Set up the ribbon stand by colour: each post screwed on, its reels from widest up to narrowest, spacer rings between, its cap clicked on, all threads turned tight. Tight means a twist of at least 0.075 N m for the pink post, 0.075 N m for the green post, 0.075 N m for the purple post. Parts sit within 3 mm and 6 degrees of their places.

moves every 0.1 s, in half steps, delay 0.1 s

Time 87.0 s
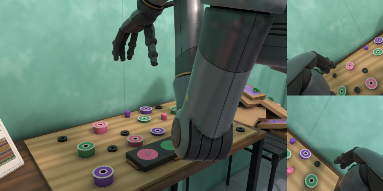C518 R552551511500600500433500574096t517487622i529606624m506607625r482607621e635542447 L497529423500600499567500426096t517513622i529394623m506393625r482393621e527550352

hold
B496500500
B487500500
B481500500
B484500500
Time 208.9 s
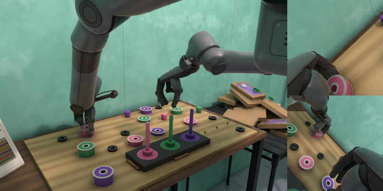C518 R522571454501600500423501564021t517527623i525565624m506565624r487540565e628533462 L447603466500600500550500413050t517488624i526421625m506420625r487460566e482495382

R497500621500516500500r500500501 Lt501486498i499507499m500508498r500500497
R496498620502516501500 Lr500500497
R497500621502518501500 Lr500500497
R499500622500518500500e485478519 Lm500508499r500500497
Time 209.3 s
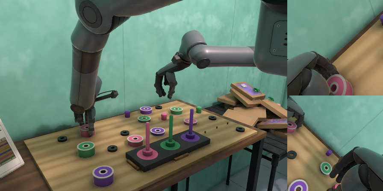C518 R521571481501600499431501572021t517528623i525565625m506565624r487540566e629529466 L447603466500600500550500413049t517487623i526421624m506420624r487460562e482495382

R498500619500518500500e479476520
R497502618502518501500
R498510616502516501500 Lr500499498
R496532611502516501500
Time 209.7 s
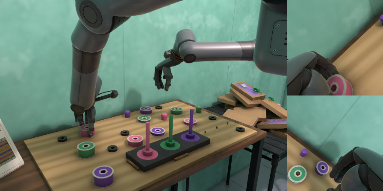C518 R520572508501600499442501581020t517528623i525565625m506565624r487540567e624524470 L447603466500600500550500413049t517487623i526422624m506421625r487460559e482496382

R497554602503514499500
R497574586501512498500 Lr500498499
R498584571502510501500
R500574548
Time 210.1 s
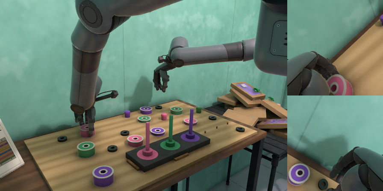C518 R520582530501600499451502587020t517528623i525565625m506565624r487540567e613523470 L447603466500600500550500413049t517487623i526422624m506421625r487459557e482495382

R499554530502502501500
R499528513 L501500498
R499510502
hold
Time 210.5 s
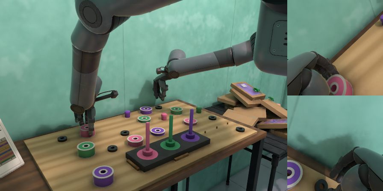C518 R520594539500600499453501588020t517528623i525565625m506565624r487540567e604524468 L447603466500600500550500413049t517487623i526422624m506421625r486457556e482495382

hold
L505476496
L513452489500502500500
L532432472500506500500
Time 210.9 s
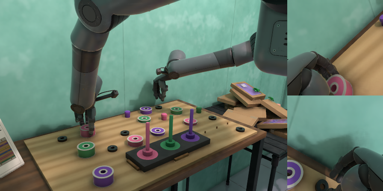C518 R519594538500600500453501588020t517528623i525565625m506565624r487540567e604524468 L447601466500600500550500413049t517487623i526422624m506421625r486457556e481493382

L560426452500510500500
L577424443500514500500
L583430437498518499500
L584436435498520499500e480434435
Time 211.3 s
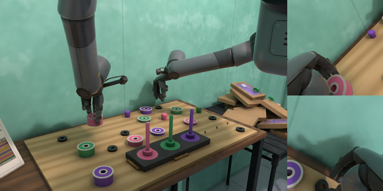C518 R519594538500600500453501588020t517528623i525565625m506565624r487540567e604524468 L459585457499600501544501410049t517487623i526422624m506421625r486457556e474474373

L585438436498520499500e481448425
R500500500 L585438436498520499500e482466418
L585440433497520498500e485478413
L587452433498518499500e487496414
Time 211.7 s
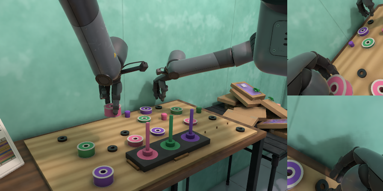C518 R520594538500600500453501588020t517528623i525565625m506565624r487540567e604524468 L477571444499600501531501405049t517487623i526422624m506421625r486457556e469462356

L586468434499514497500e491516423
L569488448498510499500e493520448
L549506463498506499500e496516475
L524508482
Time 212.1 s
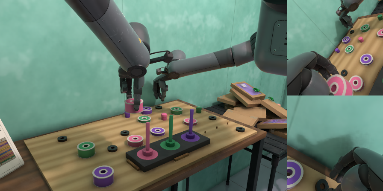C518 R520594538500600500453500588020t517528623i525565625m506565624r487540567e604524468 L495563430500600501520501402049t517487623i526422624m506421625r486457556e467464340

L507504495
hold
hold
Ri500501500 Lt500486499
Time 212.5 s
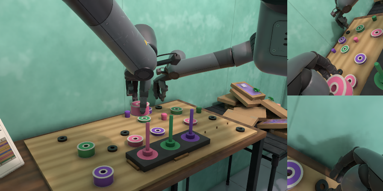C518 R520594538500600500453501588020t517528623i525565625m506565624r487540567e604524468 L498564428500600500519500402049t517487623i526422624m506421625r486457556e467465339

Rt500496501i501506502m500497498
Rt500483502i502519503m500485486
Rt500469501i503529501m500478468
Rt500466498i503532497m500482461
Rt500474496i502522496m500493470
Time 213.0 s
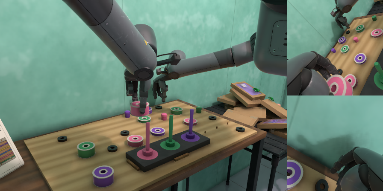C518 R520594538500600500453501588037t516513626i527584628m506550609r487540567e604524468 L498565428500600500519500402049t516487624i526422625m506421625r486457556e467465339

Rm500499485
Rm500500494
Rm500501496
Rt500502501i499493502m500501496 L502502497
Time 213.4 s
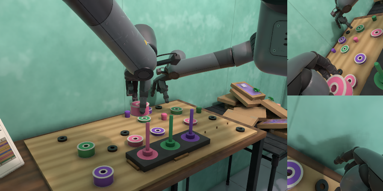C518 R520594538500600500453500588070t516487622i529605624m506542579r487540567e604524468 L498565428500600500519500402049t516487624i526422625m506421625r486457556e467465339

R500500500t501508502i499487502 L513506489
R500502500t500511502i498485500 L523512481
R500504500t500511501i499489497 L526514478
R499504502t500511498i500491491 L524514479
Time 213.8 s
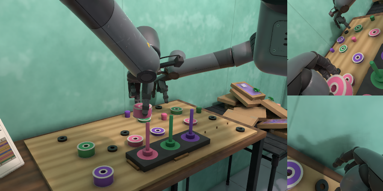C518 R520595539500600500453501588057t517494624i528592626m506543575r487540567e604524468 L501566426500600500519500402049t516487624i526422625m506421625r486457556e467467338

R497502501t500510493i499489485 L516514488
R497504501t500511487i499490487 L506514497
R500506500t500511486i500497493 L500514500
R500506500t500508492i500501500 L497512501
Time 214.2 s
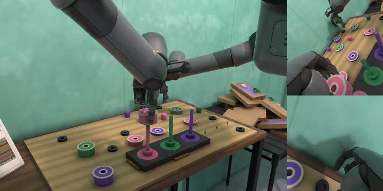C518 R519595539500600500453500588035t517509617i527578611m506543575r487540567e602524467 L504569423500600500519500402049t516487624i526422625m506421625r486457556e466470338

R500506500t500502501i500496499m500500499r500500499 L500514500
R499504502t500500499i500498499m500501500r500500501 L503520499
R499506502t500499499i500500499r500500501 L500538500e496522514
R499508502t501504496i500498499m500500499r500500499 L499556502e498538520
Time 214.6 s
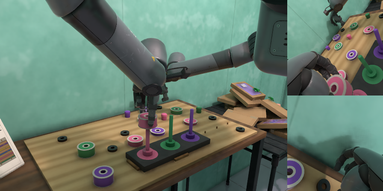C518 R519597539500600500453500588028t517515611i527575609m506544574r487540566e601524467 L504573423500600500519500402049t516487624i526422625m506421625r486457556e466473339

R500508500t500502498i500499500m500500501r500500499 L500572500e501556519
R500508500t500501500i500497499m500499500 L500576500e503562515
R500508500t500500499i500501501m500500501r500500501 L500562500e503548511
R498508499 L500544500t501489499i500505500m500506499e504534509
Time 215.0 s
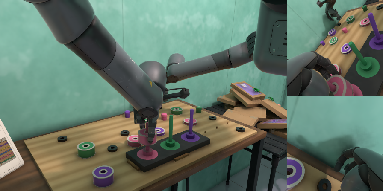C518 R519598539500600500453500589025t517517608i526574608m506544575r487540566e600524466 L504588423500600499519499402049t516487624i526422624m506421625r486457556e466483343

R499508502t500500499 L502520501t500496500i500502500m500502500e501514503
R499508502i500501500 Lt500501500i500499500m500499500e500504500
R500510500 Lt500501500i500498500m500498500
R500512500 Lt500501500i500498500m500498500
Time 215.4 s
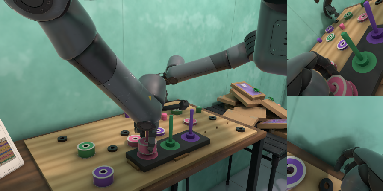C518 R519600539500600500453500589026t517517607i527575609m506544575r487540567e598524465 L504593423500600500519500402051t516489624i526421625m506420625r486457556e467488345

R500524500 Lt500502500i500497500m500498500
R500538500t500502501i500497500 Lt500505500i501494500m500495500r500501502
R498540499t500505501i500495500 Lt501507500i501492500m500493500r500501505
R498530499i500495500 Lt501504500r500503506
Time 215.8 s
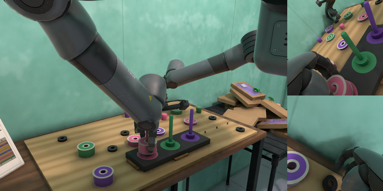C518 R519606540500600500453501588025t517517607i527575609m506544575r487540567e593525463 L504593423500600500519500402057t516491624i527418625m506417625r486457557e467488344

R500514500t500504500i500495500 Lr500502506
Ri500495500 Lr500501505
Lr500500504
Rt500499500i500500501 L499500502
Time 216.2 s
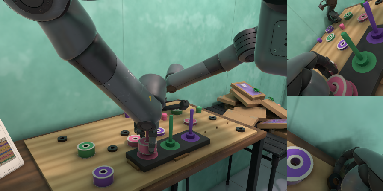C518 R518609539500600500453500588018t517522608i526569609m506544575r487540567e587524460 L504593423500600500519500402066t517495624i527412625m506412625r487460564e467488345

Rt500501499i500499499m500500499r500500499
Rt501505499i500496499m500500497r500500497
Rt501507499i500494498
Rm500500497r500500497
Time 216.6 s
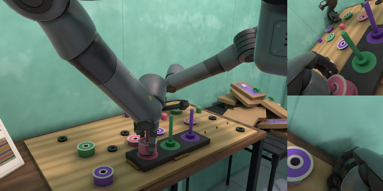C518 R518609540500600500453500588016t517523607i526567608m506544573r487540565e587524460 L504593423500600500519500402067t517495624i527412625m506412625r487460566e467488344

Rt500507499i499492498m500500497r500500497
Rm500500497r500500497
Rm500500497r500500497
L500502504
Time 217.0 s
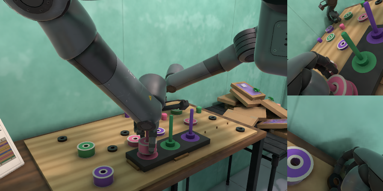C518 R518609540500600500453500588015t517524607i526567608m506544570r487540561e587524460 L504593423500600500519500402067t517495624i527412625m506412625r487460566e467488344

Rm500500497r500500497
hold
hold
R501486494499500497500t501506498m500500497r500501499 L500478500
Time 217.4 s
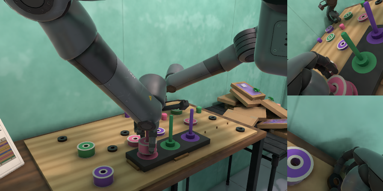C518 R518609540500600500453500588015t517524607i526567609m506544566r487540558e587524460 L504593423500600500519500402067t517495624i527412625m506412625r487460566e467488345

R500464484499498497500 L500454500
R496448459500494500500 L502428501e495442485
R493442432500490500500m500501499r500501499e583528509 L501412498e498428483
R489446411500488500500e571528497 L485406494500492500500e501426470
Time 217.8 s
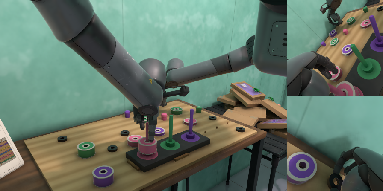C518 R517601533501600500451501587014t516524607i526567609m506544564r487541558e600527464 L504581424500600500519500402067t517495624i527412625m506412625r487460566e466481343

R486454400500484500500e560522493 L461410491500480500500e505430459
R483462393500480500500e551516492 L432432491500470500500
R482464391500478500500 L407460490500464500500
R483466389498478499500 L391480488500458500500
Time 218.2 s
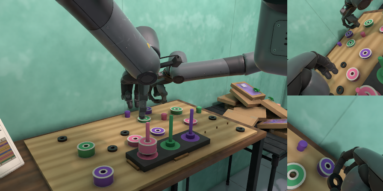C518 R515591511501600501440500580015t516525607i526567609m506545563r487542557e614532463 L493564422500600501536500407067t517495624i527412625m506412625r487460566e467466334

R482464391498476499500 L389486489500458500500
R482464391498474499500 L391494488500462500500
R484464392498474499500e509504496 L396502488499468502500
R484464392498476499500e502502497 L417510491499478502500
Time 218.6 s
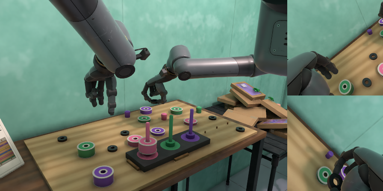C518 R511583487501600501426500568015t516525607i526567609m506545563r487542557e619535461 L469562419501600501562500421067t517495624i527412625m506412625r487460566e469464326

R482466391498476499500e496504495 L443514495500488500500e498512496
R482464391498476499500 L471510497
R482464391500478500500 L492504498
R483468389500480500500
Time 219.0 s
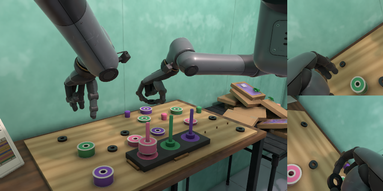C518 R507575463501600501415500553015t516525607i526567609m506545563r487542557e618536459 L458564418501600500568500426067t517495624i527412625m506412625r487460566e469465325

R483476389498480499500
R484488392498482499500
R485498394500486500500e467512477 L500500500
R486504411500492500500e471510479
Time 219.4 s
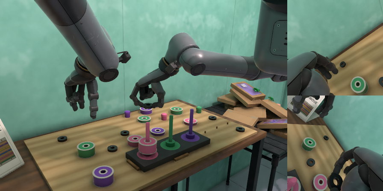C518 R504571439501600501409501541015t516525607i526567609m506545563r487542557e612539455 L459564418500600500568500426067t517495624i527412625m506412625r487460566e469465325

R489508438497496501500
R496508467
hold
R502500501500500500500t502505498i499491496r500501500
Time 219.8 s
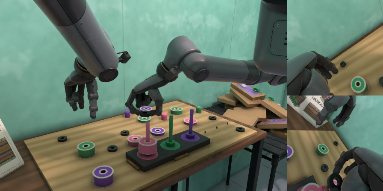C518 R502572427501600500408501538015t516525607i526567609m506545563r487542557e607540451 L458564418500600500568500426067t517495624i527412625m506412625r487460566e469465325

hold
R500500500
R504504493
R506508485
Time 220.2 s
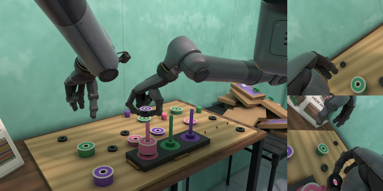C518 R502573427501600500408501539015t517524607i526567609m506545563r486543557e608540451 L458564418500600500568500426067t517495624i527412625m506412625r487460566e469465325

R507512483
R509512484
R506512490
R503510495
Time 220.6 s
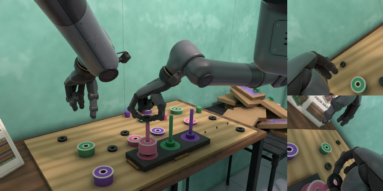C518 R504575423501600500408501538015t517524608i526567609m506545563r486543557e609542449 L459564418500600500568500426067t517495624i527412625m506412625r487460566e469465325

R500512500
R499512502
R499514502
R500516500
